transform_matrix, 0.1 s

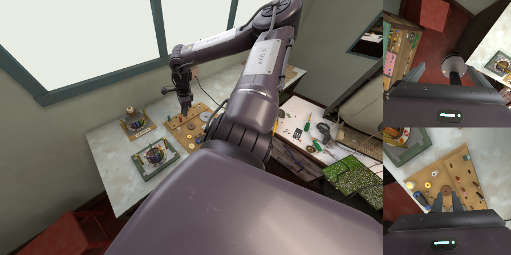R 347 -501 132, 0 2 -100, 69 -73 -1, 22. L 494 180 335, 0 0 -100, 0 -100 0, 110. Base. Head -63 50. Camera 89 -70 612, 28 -57 -77, -89 -45 0
right matrix: 0.726 0.687 -0.004 0.347 0.687 -0.726 0.016 -0.501 0.008 -0.014 -1.000 0.132; gripper: 0.022
left matrix: 1.000 0.000 -0.002 0.494 0.000 -1.000 0.000 0.180 -0.002 0.000 -1.000 0.335; gripper: 0.110
base: 0.000 0.000 0.000
head: -1.106 0.880

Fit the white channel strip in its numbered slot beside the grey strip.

right matrix: 0.602 0.799 -0.001 0.338 0.799 -0.602 0.006 -0.564 0.004 -0.005 -1.000 0.122
left matrix: 1.000 0.000 -0.001 0.494 0.000 -1.000 0.000 0.180 -0.001 0.000 -1.000 0.336
head: -1.105 0.879
